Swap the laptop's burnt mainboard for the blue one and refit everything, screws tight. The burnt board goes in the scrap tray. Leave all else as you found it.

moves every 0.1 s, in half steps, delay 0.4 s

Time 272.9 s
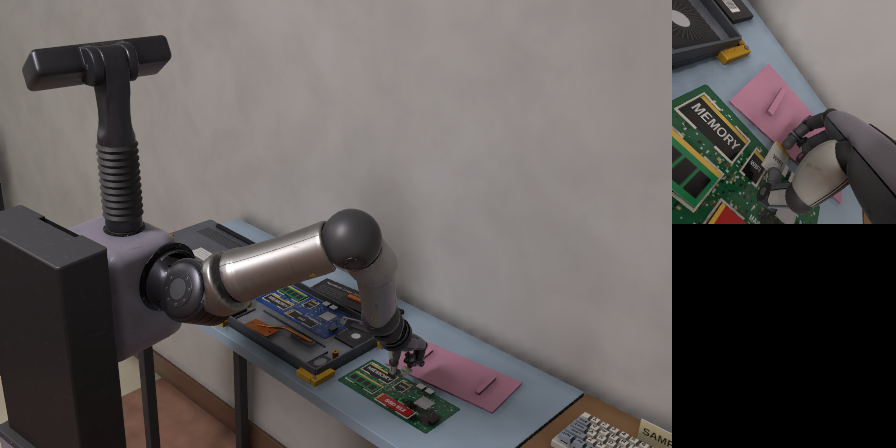C525 R537736589500600500570500572015t514520591i515558592m505538554r492535549e506633528

R487498521
R471498542501500499500
R454498570
R441498589503500497500e514512557
R433498603504500496500e514512571
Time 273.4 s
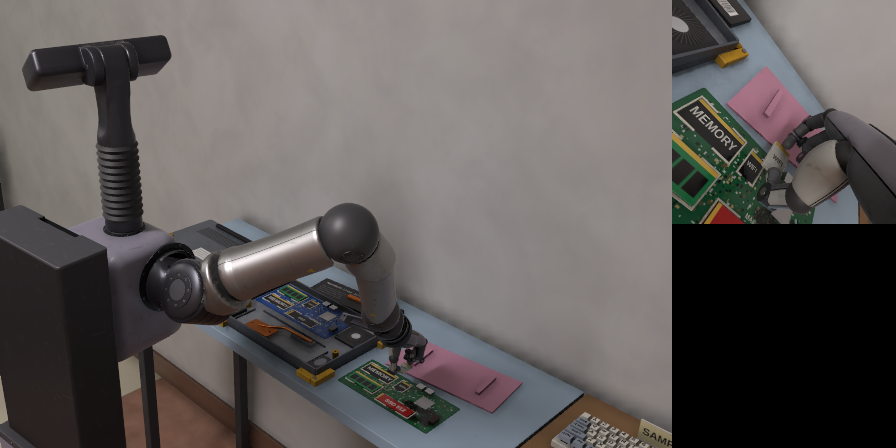C525 R537735589500600500570500571015t514520591i515558592m505538554r492536548e505632529

R427498608504500496500e511516582
R424496611504500496500
R424496611504500496500
R424496611504500496500
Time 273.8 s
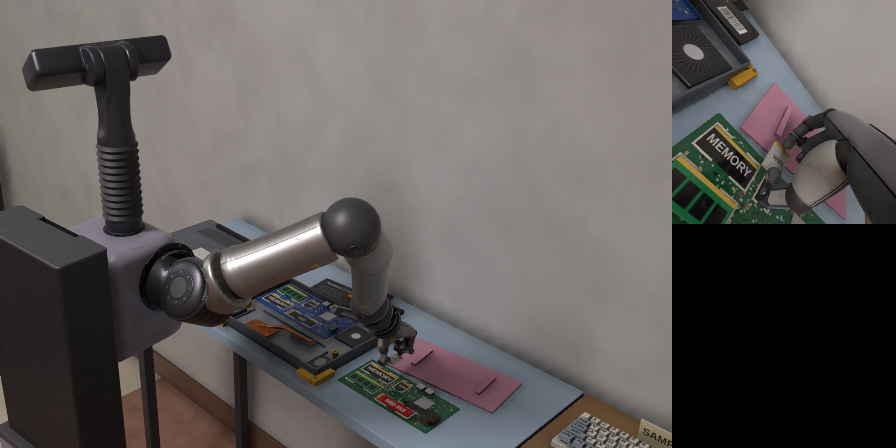C525 R530734600501600501570499571015t514520591i515558592m505538554r492536548e507633538

R424496611504500496500
R424496611504498496500e472512606
R423496613506498497500
R424498611506500497500
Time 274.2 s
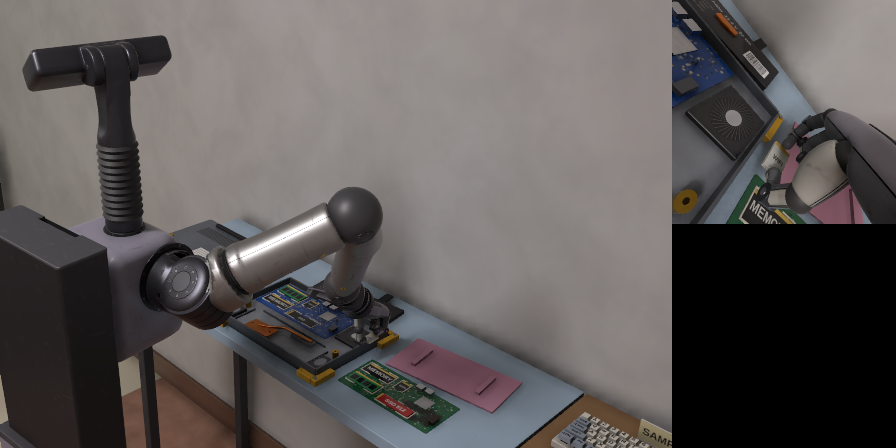C525 R518734618504600503570495571015t514520591i515558592m505538554r492536548e507634555

R424498611506500497500
R424498608504500496500
R429498604504500496500
R443508582
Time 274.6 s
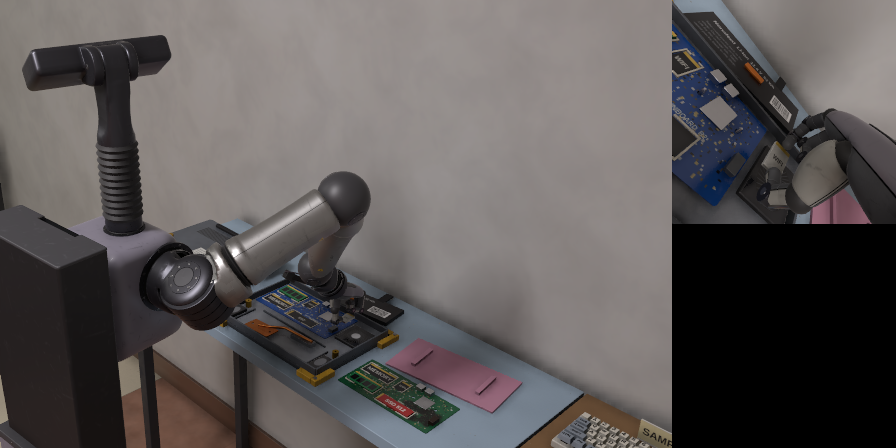C525 R506734637506600505570492571015t514520591i515558592m505538554r492536548e501635572

R459522558503498497500
R477536531
R490542513
R497534503e504530510
